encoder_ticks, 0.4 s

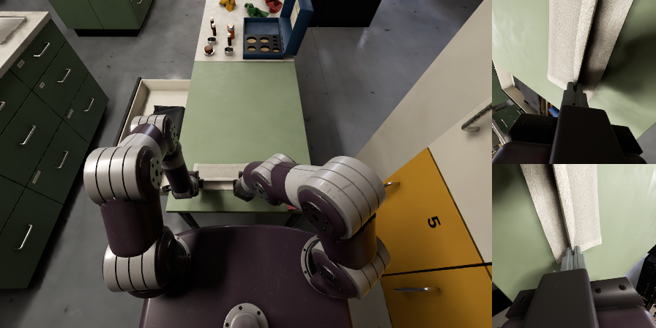R joints -39 32 92 39 -117 23 63, 419 3 163, 55 0 -84, 84 0 55, 4. L joints 4 45 62 83 0 -43 -94, 423 216 159, 55 4 -84, -84 1 -55, 5. Torso joints 836. Base. Head 0 60. Camera 8 1 1022, 50 0 -87, 0 -100 0
1601,2417,3100,2492,720,2312,2764,4,2098,2559,2755,2993,2046,1553,975,5,836,0,0,2048,2048,2732

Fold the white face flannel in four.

1580,2449,3120,2471,650,2360,2858,2,2095,2590,2778,2970,2054,1486,975,0,835,0,0,2048,2048,2732
